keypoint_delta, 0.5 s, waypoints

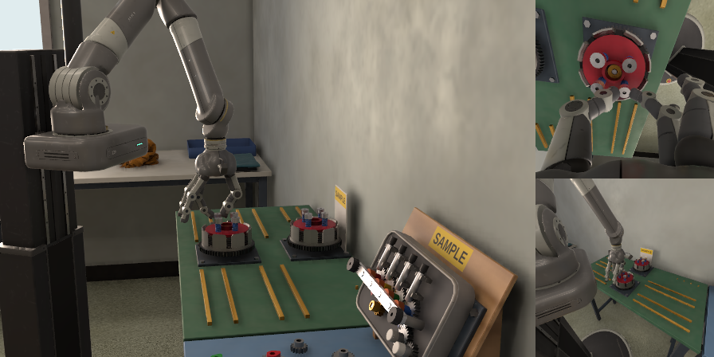R -144 472 1707, 0 100 0, -97 0 -26, 14, tips 0 -20 175, 30 94 176, 0 17 177, -30 95 176. Base. Camera 594, 0 22 98, 100 1 0

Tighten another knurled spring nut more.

R501500500483500479516500520t500517492i500500500m500475489r500500500 B500500500
